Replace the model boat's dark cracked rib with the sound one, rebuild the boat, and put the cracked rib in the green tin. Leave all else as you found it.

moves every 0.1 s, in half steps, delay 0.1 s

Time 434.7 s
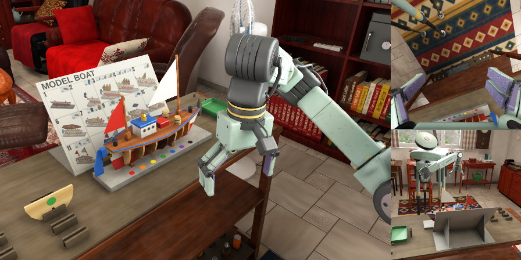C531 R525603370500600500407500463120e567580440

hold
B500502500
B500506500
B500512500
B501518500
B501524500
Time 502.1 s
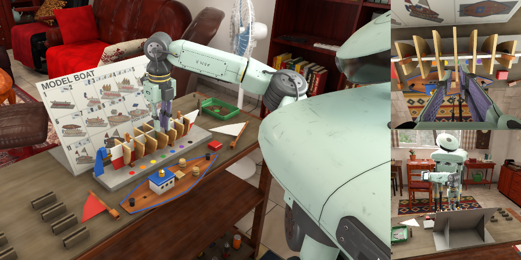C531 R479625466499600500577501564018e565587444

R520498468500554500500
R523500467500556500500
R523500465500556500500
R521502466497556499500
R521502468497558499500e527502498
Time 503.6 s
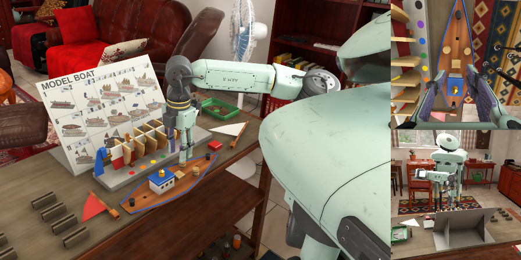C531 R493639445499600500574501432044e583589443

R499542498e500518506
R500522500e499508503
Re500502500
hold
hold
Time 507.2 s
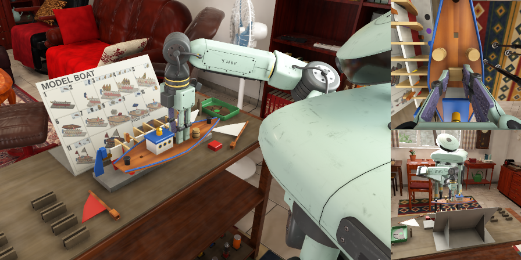C531 R491620448500600500572500430029e578580440

R464488572e452508510
R459492581e444512512
R459496581
R462496578
R466498570
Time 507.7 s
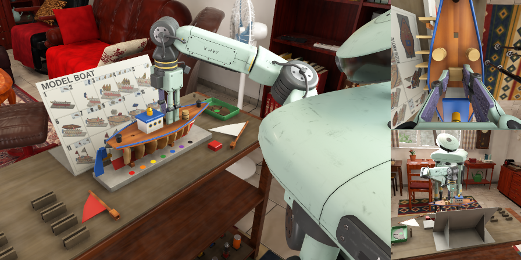C531 R483617465501600499572499430029e566582442

R474504554
R483512537
R492520518
R498520505
hold
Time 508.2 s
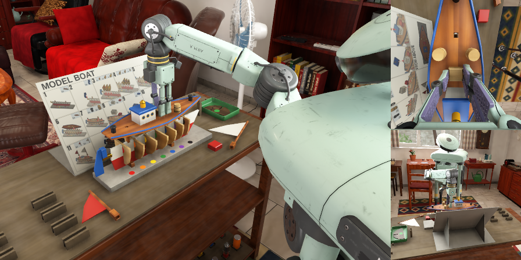C531 R477619478500600500572500430029e556584443

hold
hold
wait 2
R500502500
R500506500
R500508500498500501500
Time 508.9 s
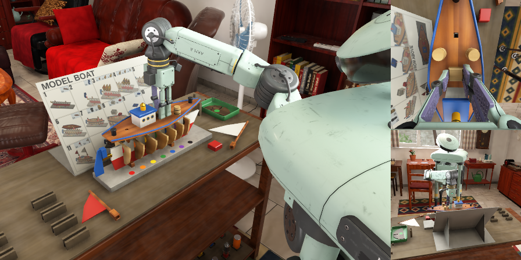C531 R477621478500600500572500430029e556585443

R500508500
R500510500
R500510500
R500510500
R500510500
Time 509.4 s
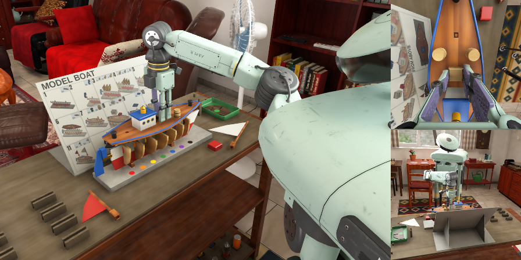C531 R477624478500600499572500430029e557586444

R500510500
R501508502
R501508502
R500510500501500502500
R500510500
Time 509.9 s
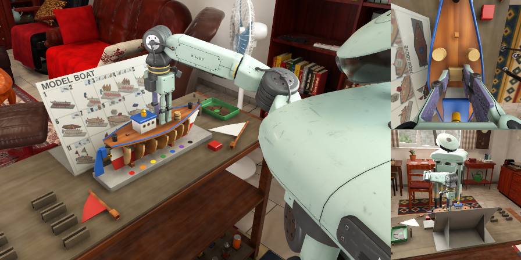C531 R477627478500600500572500430029e558588444

R500508500
R500508500
R500510500
R500510500
R500508500
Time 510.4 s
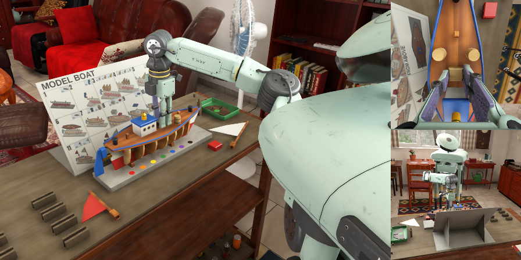C531 R477629478499600500572500430029e559589445

R498506501
hold
hold
R500500500
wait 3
R500500500500500500512
hold
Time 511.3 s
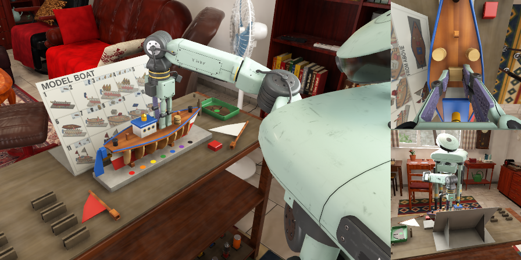C531 R477630478500600500572500430029e559589445

hold
hold
hold
hold
R500494500
R500478500
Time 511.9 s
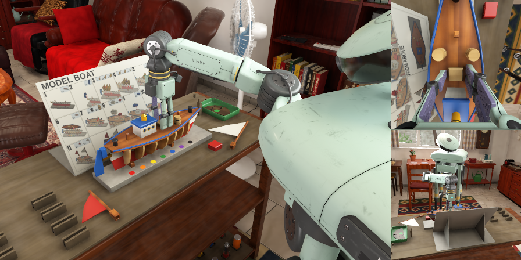C531 R477629478500600500572500430042e559589445

R503460501
R514446503
R535450507500500500510
R564470515
R586492521
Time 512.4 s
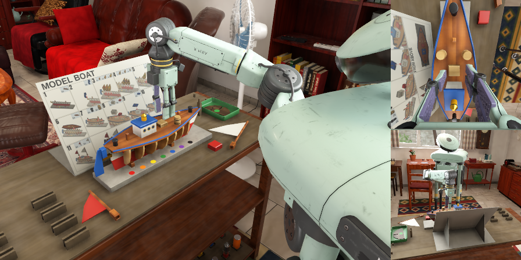C531 R482618479499600500572501430046e563584443

R601502526
R605504525
R605504525
R602510524
R593524521
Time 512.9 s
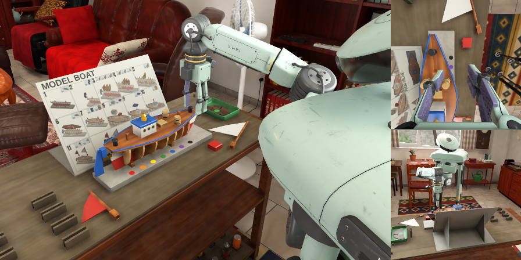C531 R509619485499600500572501430052e586585441

R574546518
R544572513e546544501
R522594506
R507598501
R500590500500500500500
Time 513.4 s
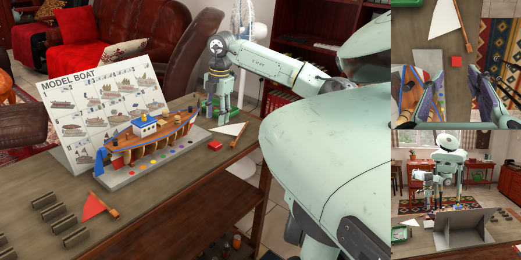C531 R523636489499600500572501430052e598595441

R500568500
R500542500
R500516500
hold
R500500500
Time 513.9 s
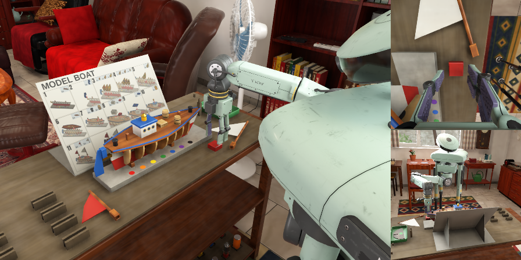C531 R523649489499600500572501430052e599600441

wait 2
R500512500
R500526500
R500532500
R500528500500502500500
R500522500
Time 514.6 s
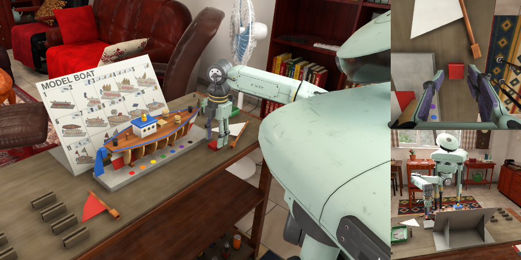C531 R523654489499600500571500430052e600602442

R500520500500500500500
R500512500
hold
hold
R500500500500500500479
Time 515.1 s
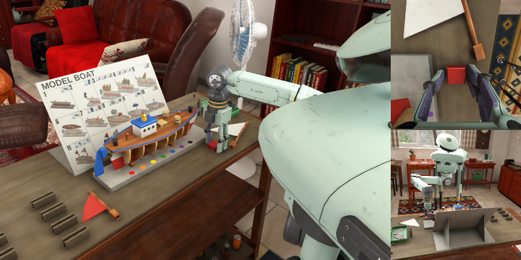C531 R523658489499600500571500430052e600604442

hold
hold
hold
hold
hold
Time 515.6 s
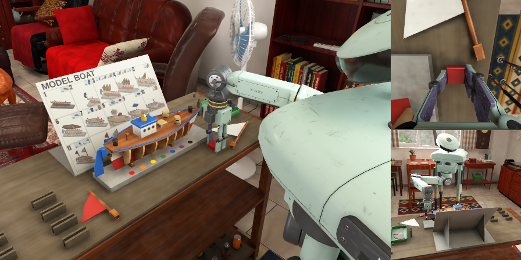C531 R523658489499600500571500430037e600604442

R500500500500500500493
R500500500500500500504
R500488500
R500466500
R500438500
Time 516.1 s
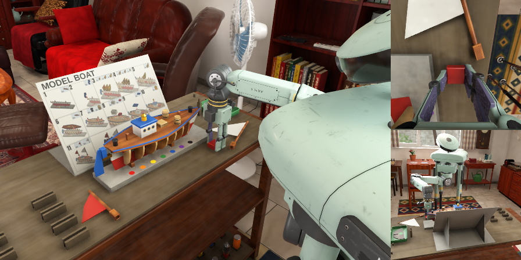C531 R523655489499600500571500430036e600602442

R500414500
R499396498
R499390498
R488396498e469456497
R469410493
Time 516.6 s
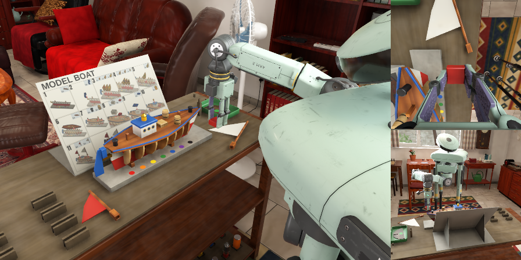C531 R523630489499600500571501430036e597592440

R440436485
R415464480
R395484475
R391494475
R393496474
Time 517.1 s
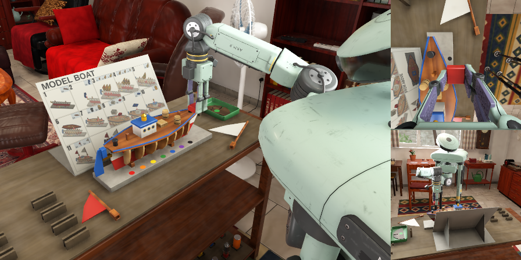C531 R499618483500600500571500430036e575583442

R393496474
R407504477
R428514482
R455526490
R479534496
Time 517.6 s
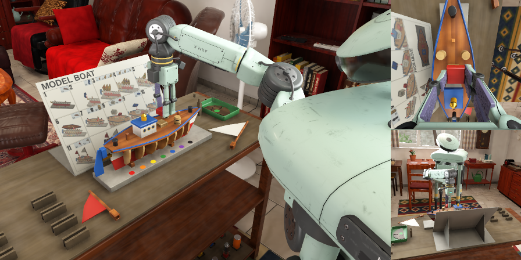C531 R477620478500600500571500430036e557584443

R496530500
R501514502
hold
R502500499
hold
